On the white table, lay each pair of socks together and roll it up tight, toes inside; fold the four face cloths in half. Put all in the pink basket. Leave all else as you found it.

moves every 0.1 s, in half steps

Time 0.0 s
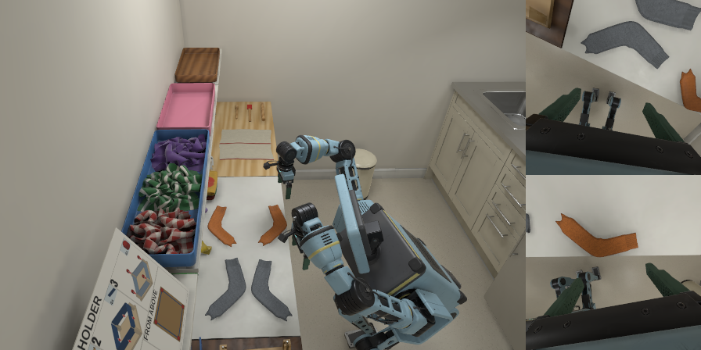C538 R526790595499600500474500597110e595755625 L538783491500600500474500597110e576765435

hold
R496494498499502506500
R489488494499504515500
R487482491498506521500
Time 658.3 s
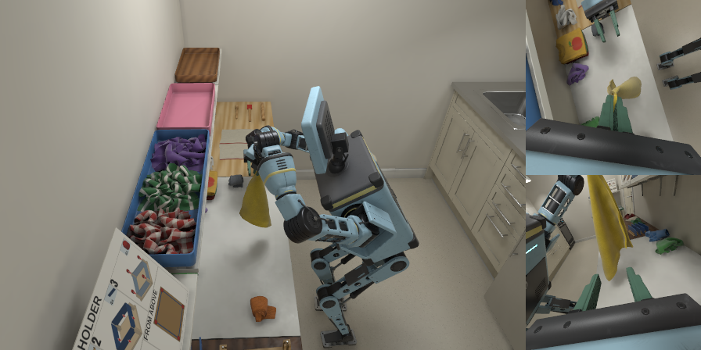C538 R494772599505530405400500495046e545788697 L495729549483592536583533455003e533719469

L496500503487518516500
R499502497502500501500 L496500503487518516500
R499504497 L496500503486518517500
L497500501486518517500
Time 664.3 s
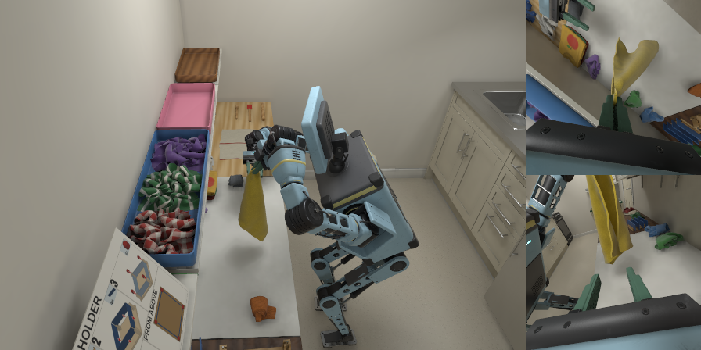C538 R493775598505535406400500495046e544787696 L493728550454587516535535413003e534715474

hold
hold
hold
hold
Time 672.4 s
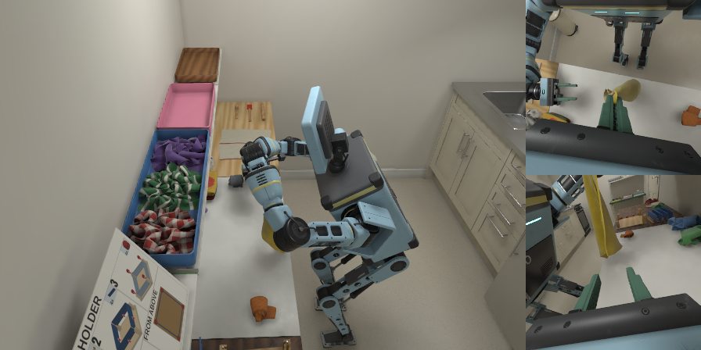C538 R497789594524534409403500475046e541795691 L509741545530590530504531405003e525733471

hold
hold
hold
hold
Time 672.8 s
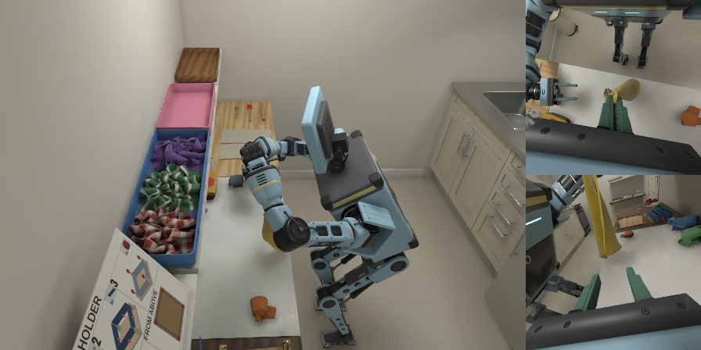C538 R497789594524534409403500475046e541795691 L509741545530590530504531405003e525733471

hold
hold
hold
hold
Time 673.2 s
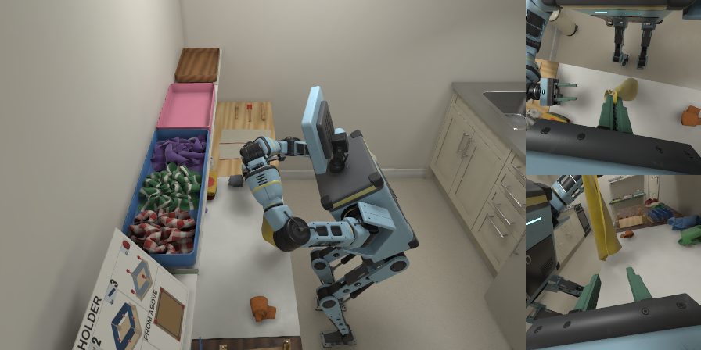C538 R497789594524534409403500475046e541795691 L509741545530590530504531405003e525733471

hold
hold
hold
hold
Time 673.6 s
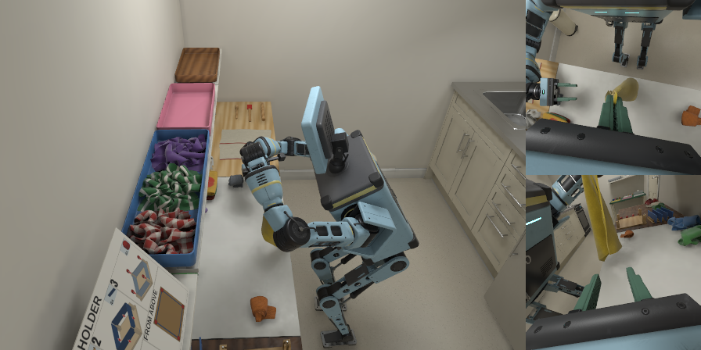C538 R497789594524534409403500475046e541795691 L509741545530590530504531405003e525733471

hold
hold
hold
hold
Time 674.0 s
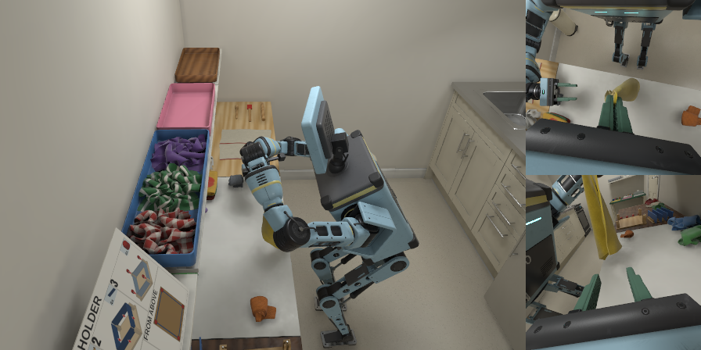C538 R497789594524534409403500475046e541795691 L509741545530590530504531405003e525733471

hold
hold
hold
hold
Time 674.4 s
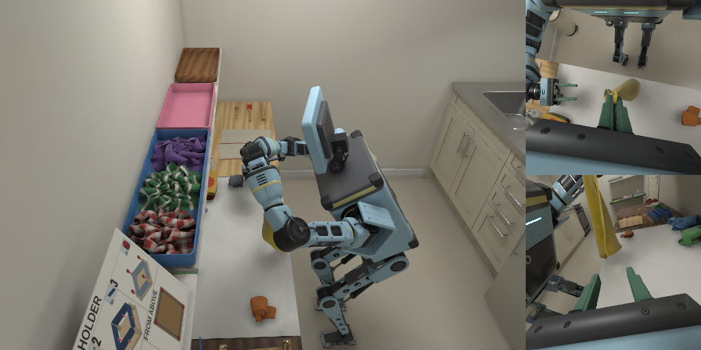C538 R497789594524534409403500475046e541795691 L509741545530590530504531405003e525733471

hold
hold
hold
R505500496499502502500
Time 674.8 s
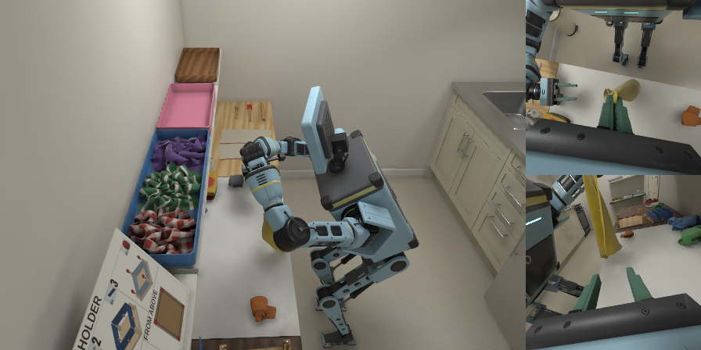C538 R497789594524534409403500475046e541795691 L509741545530590530504531405003e525733471

R509500491497506501500
R515502485498510499500
R517502482498514499500
R518504480497514501500
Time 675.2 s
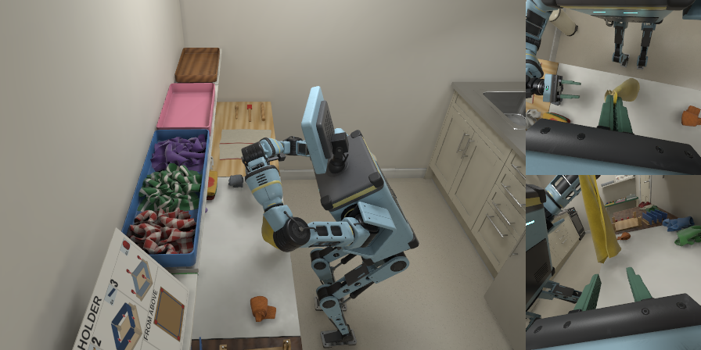C538 R501789591516533407401500483046e544795693 L509741544530590531504531405003e525733471

R519502481497514501500
R519502481498514499500
R519502481497514501500
R519504481496512500500
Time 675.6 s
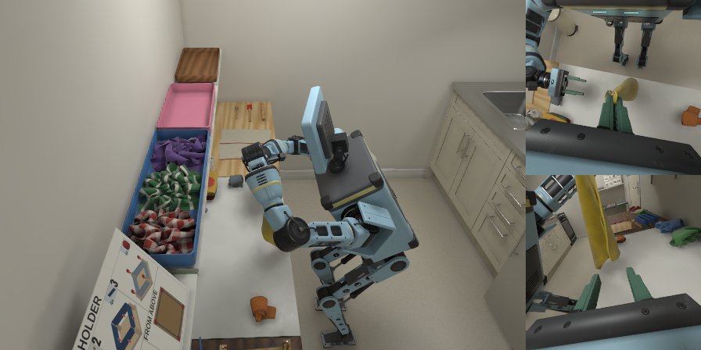C538 R505790586506531405400499493046e549795696 L509741544530590531504531405003e525733471

R519504481496512500500
R519504481498514499500
R519504481498514499500
R519502481497514501500
